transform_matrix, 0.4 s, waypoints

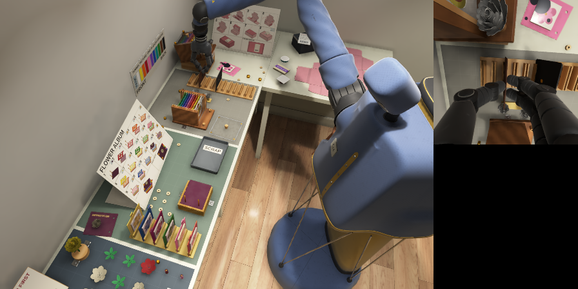R 658 -748 110, -1 0 -100, -94 33 1, 0, tips 0 -12 176, 15 11 178, -15 11 178. Base. Camera 626 655 1204, -2 -62 -78, -100 3 1
matrix: -0.328 -0.944 -0.013 0.658 -0.945 0.328 0.005 -0.748 0.000 0.014 -1.000 0.110; gripper: 0.000; thumb: 0.000 -0.012 0.176; index: 0.015 0.011 0.178; middle: -0.015 0.011 0.178
base: 0.000 0.000 0.000

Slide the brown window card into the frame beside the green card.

thumb: 0.000 0.000 0.171; index: 0.015 0.002 0.174; middle: -0.015 0.003 0.175
